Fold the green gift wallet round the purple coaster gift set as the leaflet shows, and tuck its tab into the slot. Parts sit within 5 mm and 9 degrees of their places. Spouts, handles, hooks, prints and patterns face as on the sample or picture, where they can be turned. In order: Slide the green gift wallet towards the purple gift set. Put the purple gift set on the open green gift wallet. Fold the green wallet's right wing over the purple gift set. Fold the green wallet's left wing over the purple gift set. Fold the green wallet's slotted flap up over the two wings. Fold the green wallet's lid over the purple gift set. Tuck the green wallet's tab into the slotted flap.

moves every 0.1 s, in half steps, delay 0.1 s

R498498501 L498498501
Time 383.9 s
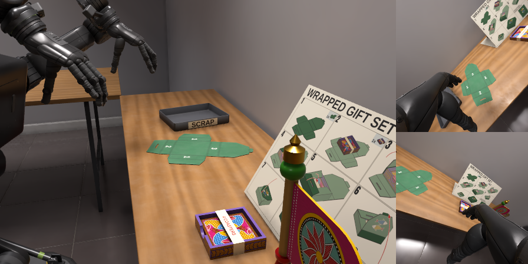C521 R435545424500600500600500498096t515488623i521606624m504606625r487607622l472604602e384527356 L450547513500600500400500502096t515512623i521394624m504394625r487393622l472396602e408521588

B501501505
B505502518
B510505536
B515507552
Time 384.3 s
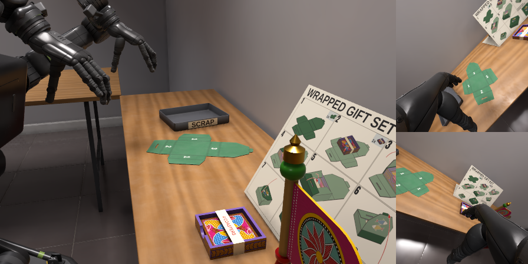C521 R438545428500600500600500501096t515488623i521606624m504606625r487607622l472604602e387527358 L450547517500600500400500499096t515512623i521394624m504394625r487393622l472396602e407521590

B518509562
B519510567
B519510567
B517509559
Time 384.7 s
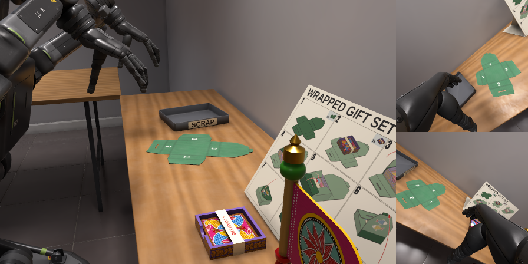C521 R454545452500600500598500519096t515488623i521606624m504606625r487607622l472604602e414527373 L450547542500600500402500481096t515512623i521394624m504394625r487393622l472396602e394521605

B513507547
B508504530
hold
hold
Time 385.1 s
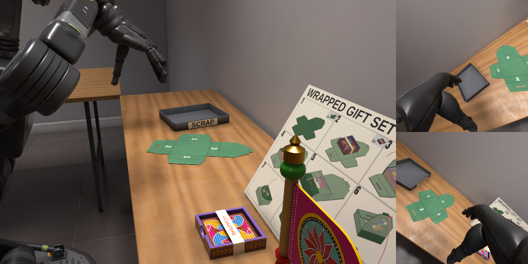C521 R461545470500600500595500531096t515488623i521606624m504606625r487607622l472604602e434527388 L446547559500600500405500469096t515512623i521394624m504394625r487393622l472396602e382521615

hold
hold
hold
hold
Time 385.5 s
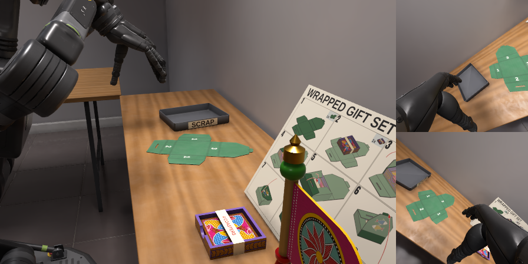C521 R461545469500600500595500530096t515488623i521606624m504606625r487607622l472604602e435527388 L446547558500600500405500470096t515512623i521394624m504394625r487393622l472396602e382521615

hold
hold
hold
hold
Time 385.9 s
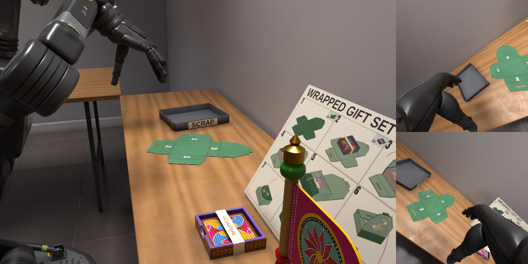C521 R461545469500600500595500530096t515488623i521606624m504606625r487607622l472604602e435527389 L446547558500600500405500470096t515512623i521394624m504394625r487393622l472396602e382521615

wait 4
Ri499500500m500493500r500499500
Ri497500500m500467494r500480501l501492504
Ri495500500m501445473r501448487l503463506
Ri495500500m502450457r502438457l507439486
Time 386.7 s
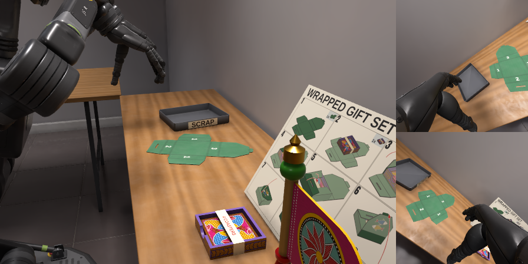C521 R461545469500600500595500530091t515488623i519606624m504582622r488593623l473598605e435527389 L446547558500600500405500470096t515512623i521394624m504394625r487393622l472396602e382521615

Rm502474462r502460447l506448460
Rl504475456
Rm500498493r501499488l500497475
Rm500499494r500500498l500500492
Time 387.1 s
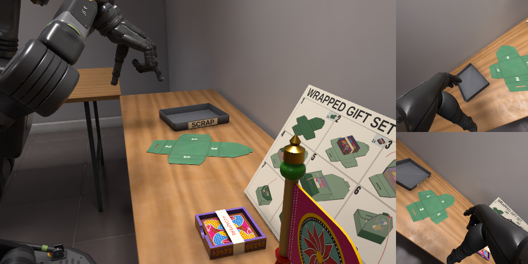C521 R461545469500600500595500530072t515488623i515605624m506544579r490540569l479538567e435527389 L446547558500600500405500470096t515512623i521394624m504394625r487393622l472396602e382521615

Rr500500498l501500498
Rl501500498 Lt501499500i500499500
Rr500500498 Lt524485503i501491496m500495499r500499500
Rr500500498l500500498 Lt552455494i503480490m500483497r499490497l499497498
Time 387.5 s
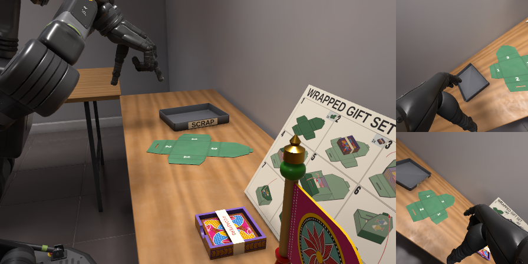C521 R461545469500600500595500530072t515488623i515605624m506543574r490540568l479539562e435527389 L446547558500600500405500470096t517511623i521394624m504394625r487393622l472396602e382521615

Lt557427475i505465476m500470490r497479491l496495496
Lt527413457i505469475m500464481r496475486l491488490
Rl500500499 Lt492428459i503484484m500473482r496475482l489482483
Li501495494r498485487
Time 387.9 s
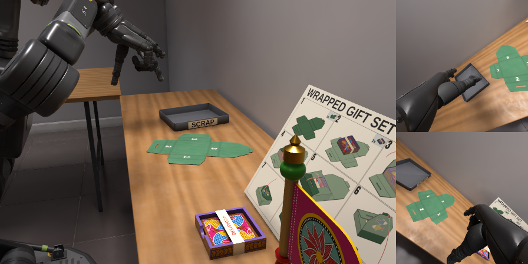C521 R461545469500600500595500530072t515488623i515605624m506543574r490540566l479539560e435527389 L446547558500600500405500470053t579426591i526359600m504357611r484369610l466389598e382521615

Lt485485492i500500499m501497497r499496496l497496495
Lt492498502i501505506m501515511r500505504l499498498
Lt492507510i502512512m500566521r502532518l501514511
Lt487514515i502525519m501603488r505583508l508553514
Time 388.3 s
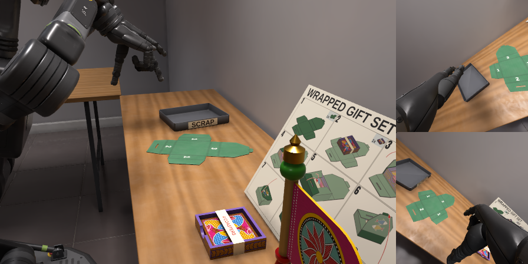C521 R461545469500600500595500530072t515488623i515605624m506543574r490540566l479539560e435527389 L446547558500600500405500470025t558400579i527360601m505360613r483363605l461381590e382521615

Lt479519514i501524517m501586450r507595465l516579486
Lt479513508i500519510m502540442r505562440l514563454
Lt487508504i500510504r502518451l511523452
Lt496503501r500500481l503501476
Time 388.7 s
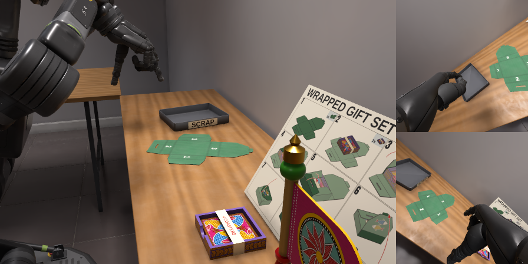C521 R461545469500600500595500530072t515488623i515605624m506543574r490540566l479539560e435527389 L446547558500600500405500470000t535419595i529388621m506460570r490463570l478464568e382521615

Lt500503500m500500497r500499494
Lt500502500
R502500495t500505502i500490502 L502502499500502500500t500502500l500500499
R511504485t500510501i500484500 L507506495500508500500
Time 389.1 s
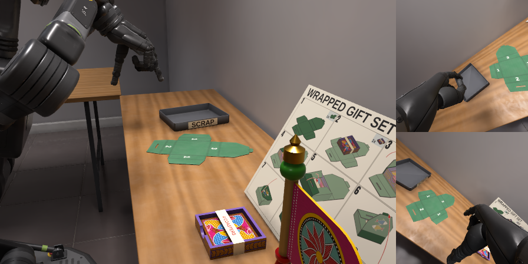C521 R461545469500600500595500530071t515488623i515605624m506543574r490540566l479539560e435527389 L446547558500600500405500470000t533422595i529390621m506460564r490462559l478463555e382521615

R523510467t500511501i500484496 L513516490499516498500
R539518447t500511500i500488490 L524524484499526498500
R549522430500502500500t500510495i501489484 L533534480499532498500
R556526421t500511488i501490488 L538538476498536496500
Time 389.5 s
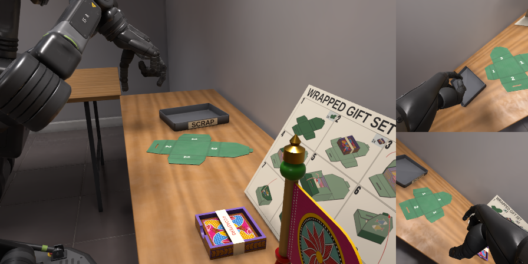C521 R467548461500600500595500530046t515502624i515583617m506543574r490540566l479539560e432532384 L450551556500600500402500483000t533422595i529390621m506460564r490462558l478463555e383524616

R559526417t500512483i501492493 L538540476498538496500
R559526417499502498500t500510487i500497498 L536540477498540496500
R558528420t500505497i501498499 L538540476498540496500
R557530422t500506501i501491498m500500498r500501499l500501498 L538540476498540496500
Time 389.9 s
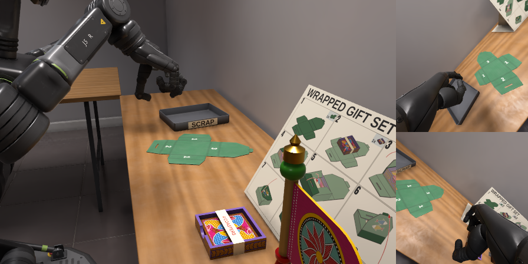C521 R479554444500600500596500529027t516517608i516574607m506543574r490540566l479539560e425541376 L458560551502600499400502510000t533422595i529390621m506460564r490462558l478463555e388531616

R555538423500502500500t500501498i500499500m500501500r500501500l500501500 L538540478498540496500e520530496
R552548427r500500501 L536540478498538496500
R548556433499502498500t500499498m500500501l501500501 L536538478498538496500
R546562433499502498500t500501499i500499500 L536540477497540497500
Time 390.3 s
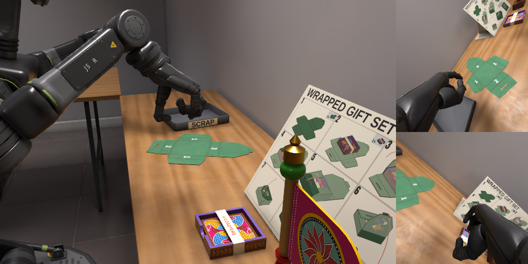C521 R490563429499600500596501528024t516519606i517572607m506544574r490540566l478540560e419548371 L466568546503600498407504536000t533422595i529390621m506460564r490462558l478463555e392537616

R545564436t501508499i501492498m500500498r500500497l500500498 L538540478498538496500
R544566439t501501500i500500501m500500501r500500499l500499500 L536540478498538496500
R546566438499502498500t501500501m500500501 L538540476498540496500
R545566436i499505501r500500501l500500501 L538540476498540496500
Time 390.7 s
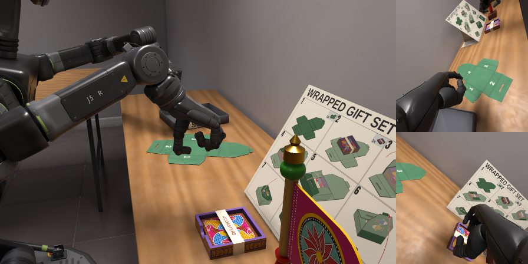C521 R500577415499600500596501527019t517522606i517569607m506544574r490540565l479539559e414551369 L474577541504600496420506560000t533422595i529390621m506460564r490462558l478463555e398545612

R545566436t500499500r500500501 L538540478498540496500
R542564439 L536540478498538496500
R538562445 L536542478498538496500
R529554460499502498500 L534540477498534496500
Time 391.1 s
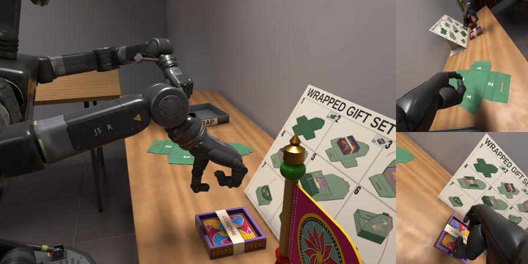C521 R509591402499600500596500527022t517521606i516573608m506544574r490540566l478539560e413553368 L482586535504600493440508580000t533422595i529390621m506460564r490462558l478463555e406553606

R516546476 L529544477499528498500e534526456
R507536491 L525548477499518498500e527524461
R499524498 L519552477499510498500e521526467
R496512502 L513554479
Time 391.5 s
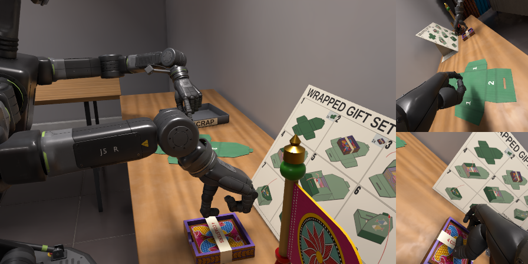C521 R513600397500600500597500526022t517521606i516573608m506544574r490540566l478539560e414554369 L489595530504600492455509589000t533422595i529390621m506460564r490462558l478463555e412559598

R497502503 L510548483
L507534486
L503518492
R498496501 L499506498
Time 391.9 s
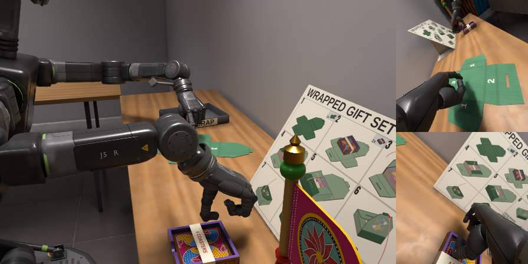C521 R513602398500600500597500526022t517521606i516573608m506544574r490540566l478539560e414554369 L491604527504600492456509589000t533422595i529390621m506460564r490462558l478463555e415564594

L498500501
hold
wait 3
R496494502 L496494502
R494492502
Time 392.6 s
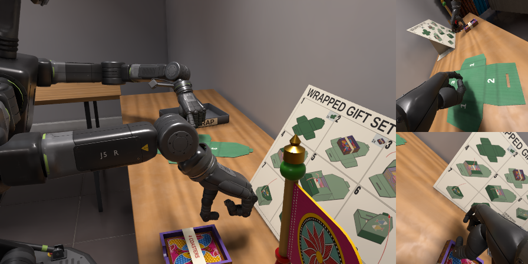C521 R513602398500600500597500526022t517521606i516573608m506544574r490540566l478539560e414554369 L491605527504600492456509589000t533422595i529390621m506460564r490462558l478463555e415565593

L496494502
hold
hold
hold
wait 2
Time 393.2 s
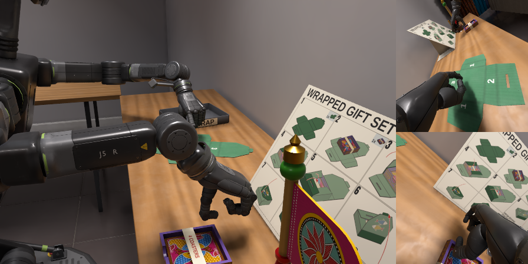C521 R512601398500600500597500526022t517521606i516573608m506544574r490540566l478539560e414554369 L491604527504600492456509589000t533422595i529390621m506460564r490462558l478463555e415565593

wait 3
R492498497 L498506501
R485496489 L498514501
R474496478 L496522502
R465494469500502500500 L496522502
R459496465 L497520499
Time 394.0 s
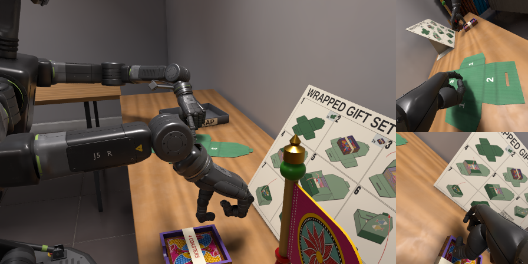C521 R510601395500600500597500526022t517521606i516573608m506544574r490540566l478539560e411554367 L491607527504600492456509589000t533422595i529390621m506460564r490462558l478463555e414566593

R457496464500502500500 L498514496
R456496462 L499508487
R456496462500502500500 L502502478
R463498468 L502500462i500501501
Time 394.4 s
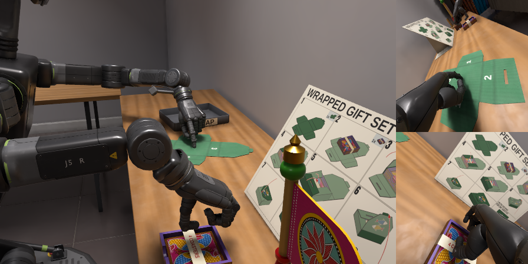C521 R502601388500600500597500525022t517521606i516573608m506544574r490540566l478539560e402554364 L491611526504600492456509589000t533422595i529390621m506460564r490462558l478463555e415568592

R470500475501502502500 L504500453
R481502486 L506498446i500500501
R491504493 L506500446502500499500e523490460
L505500444
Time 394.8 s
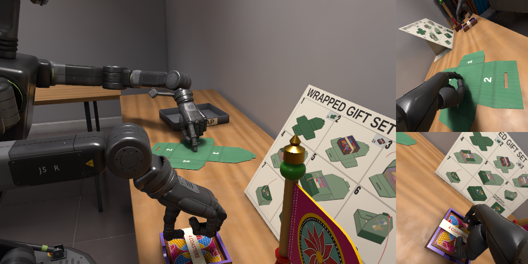C521 R496601383500600500597500523022t517521606i516573608m506544574r490540566l478539560e396554363 L492611517504600491456509589000t533422595i529390622m506460564r490462558l478463555e418569587

R497500499 L505500444i500499499
L504500442
L504500446
L503498451i500501500
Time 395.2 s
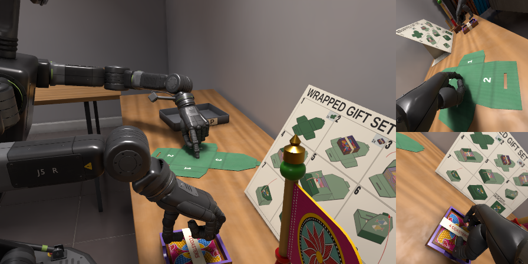C521 R496602382500600500597500523022t517521606i516573608m506544574r490540566l478539560e396554363 L494611505504600492456509589000t533422595i529389621m506460564r490462558l478463555e422567579

L503494460i500502501
L502484473
L497472493
L490464522
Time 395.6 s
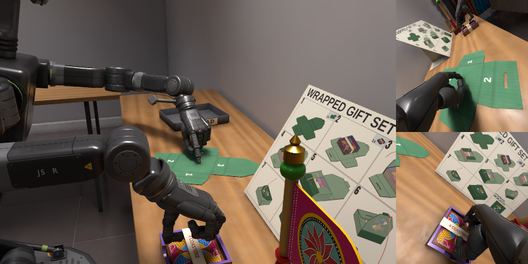C521 R496602382499600500597500523022t517521606i516573608m506544574r490540566l478539560e396554363 L494610496504600492456509589000t533422595i529390621m506460564r490462558l478463555e424567572

L481462547e488480544
R497496503 L473466570e479482563
L468468580e473486570
L467470587e467492572
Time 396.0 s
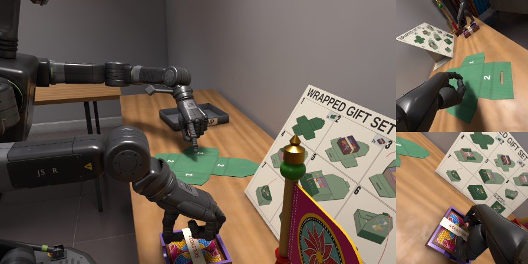C521 R496602382500600500597500523022t517521606i516573608m506544574r490540566l478539560e395554363 L492603504505600492456509589000t533422595i529390622m506460564r490462558l478463555e422563580

L466470585e465492567
L471474571e469492552
L478480550
L487490527
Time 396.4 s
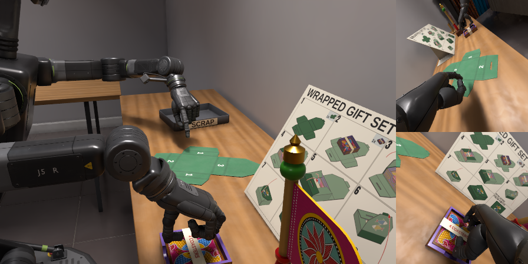C521 R496602382500600500597500523022t517521606i516573608m506544574r490540566l478539560e395554363 L486598520505600492455509589000t533422595i529390622m506460564r490462558l478463555e414561595

hold
L498498501
hold
hold
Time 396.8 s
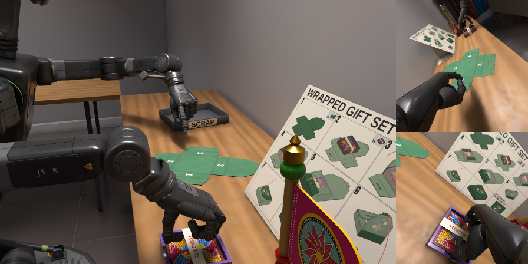C521 R496602382499600500597500523022t517521606i516573608m506544574r490540566l478539560e396554363 L484597524504600492456509589000t533422595i529390622m506460564r490462558l478463555e413561597

hold
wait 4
R498502501
R498510501
R498520501
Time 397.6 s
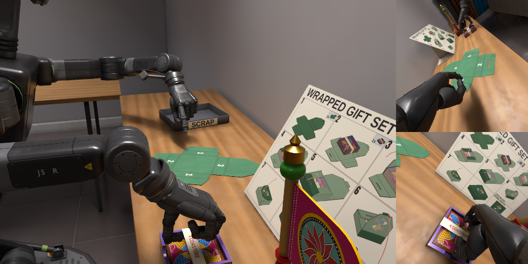C521 R496603382500600500597500523022t517521606i516573608m506544574r490540566l478539560e396554363 L484597524504600492456509589000t533422595i529390622m506460564r490462558l478463555e413561597

R498524501
R498522501
R496516502
hold
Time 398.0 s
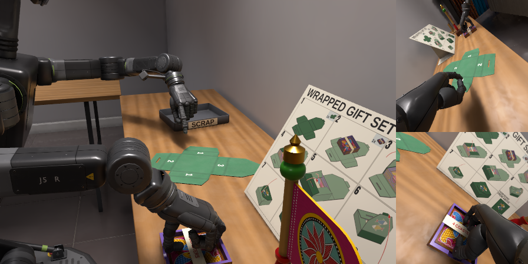C521 R496608382499600500597500523022t517521606i516573608m506544574r490540566l478539560e396554363 L484597524504600492456509589000t533422595i529390622m506460564r490462558l478463555e413561597

R496502502
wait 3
Rt500506500i500495501
Rt500511500i501489501
Rt501509500i501494500
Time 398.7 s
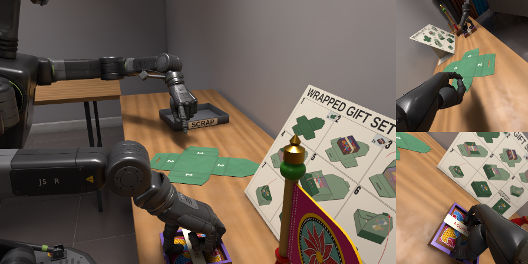C521 R496608382500600500597500523021t517522606i517572607m506544574r490540566l478539560e396554363 L484597524504600492456509589000t533422595i529390622m506460564r490462558l478463555e413561597

Rt500501499i500499499m500500499r500500499l501500499
Rt500501498i500499498m500500497r500500497l501500497
R498498501t500502498i500497498
R498494501t501504499i501495499m500500497r500500497l501500497
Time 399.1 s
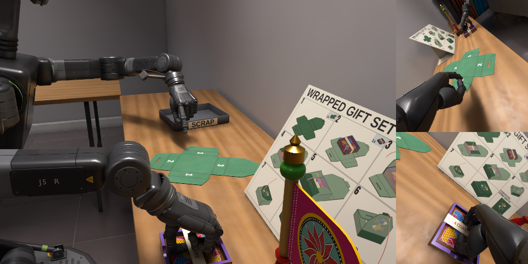C521 R495609382500600500597500523011t517529606i518566606m506544573r490540565l479539559e396554363 L484597524504600492456509589000t533422595i529390622m506460564r490462558l478463555e413561597

R498490501t501505499i501496500m500500497r500500497l501500497
R498484501i501496499m500500497r500500497
R498476501t500505499i500495499m500500497r500500497l500500498
R498464501m500500497r500501497l500500498
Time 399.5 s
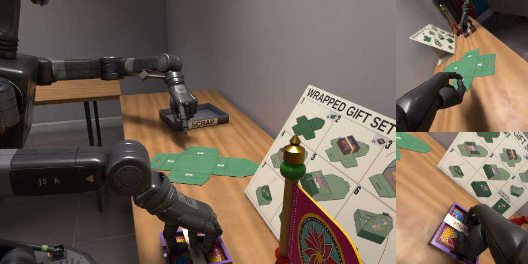C521 R495608382500600500597500523008t518531605i518564607m506544569r490540561l479539555e396554363 L484597524504600492456509589000t533422595i529390622m506460564r490462558l478463555e413561597

R499452503t500502500i500498500m500500497l500501498
R499442503t500503499i500497499m500501498l500501499
R499436503r499502500l500501500
R498442501m500500501
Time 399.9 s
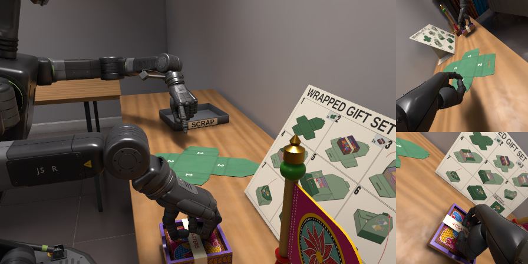C521 R496600382500600500597500523005t517533606i518562607m506544565r490541558l479540553e395554363 L484597524504600492456509589000t533422595i529390622m506460564r490462558l478463555e413561597

R498458501
R498474501t501503499i501496499r500500501l500500501
hold
hold
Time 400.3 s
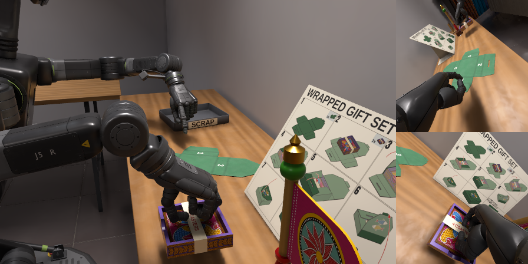C521 R496591382500600500597500523005t518533606i518562608m506544566r490542559l478541553e396554363 L484597524504600492456509589000t533422595i529390622m506460564r490462558l478463555e413561597

Rm500500499r500500499l501500499
Rt500503499i500498499
Rt500502499i500499499m500500501r500501500l501500500
Rt500501499r500500502l500500501
Rm500500503l500499502
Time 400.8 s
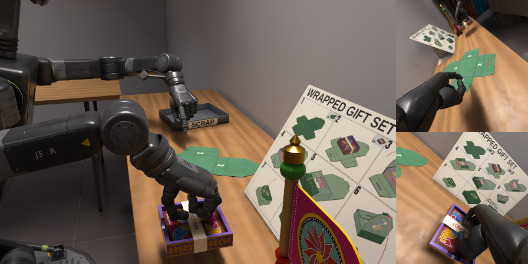C521 R496591382500600500597500523005t518533606i518561608m506544566r490542558l479541553e396554363 L484597524504600492456509589000t533422595i529390622m506460564r490462558l478463555e413561597

Ri500499499m500500503r500499503l500499502
Rm500500503l501499502
R497496503l501500502
R497496514499502498500
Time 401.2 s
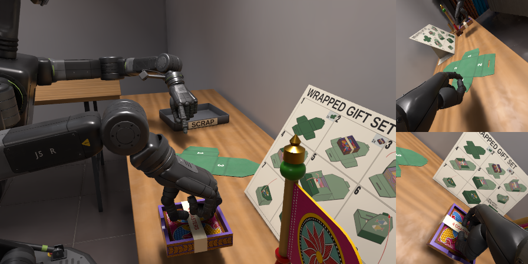C521 R496591382500600500597500523005t518533606i518561608m506544569r490541562l478539556e396554363 L484597524504600492456509589000t533422595i529390622m506460564r490462558l478463555e413561597

R497496529499504498500e506506500
R498496557500506500500l500500499e512506502
R497498581500510500500m500500499r500500499
R495500597500512500500
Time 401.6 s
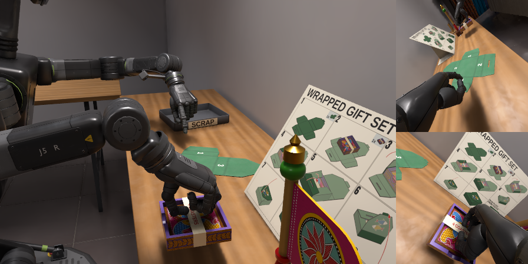C521 R496591388500600500598500521005t518533606i518561608m506544570r490541562l479540557e397555363 L484597524504600492456509589000t533422595i529390622m506460564r490462558l478463555e413561597

R495500604500514500500
R496500606500514500500
R496500606500514500500
R496500606500512500500
